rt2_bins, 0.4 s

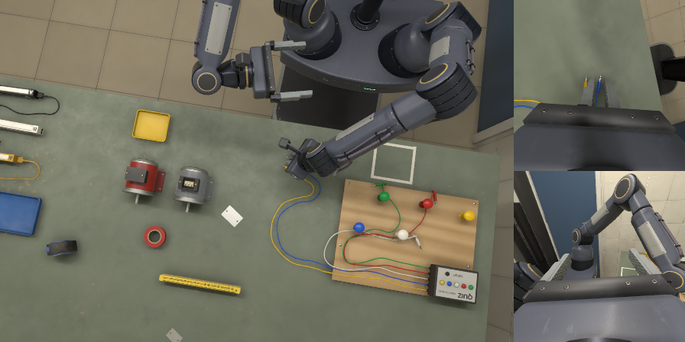R 290 -159 1151, -30 95 -7, 95 30 5, 110. L 445 -131 849, -11 -30 -95, -93 36 0, 18. Base. Camera 674 -182 2056, -14 -4 -99, -21 98 -1

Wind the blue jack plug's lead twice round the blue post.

0 128 128 128 128 128 128 0 127 128 120 128 129 128 213 128 128 128
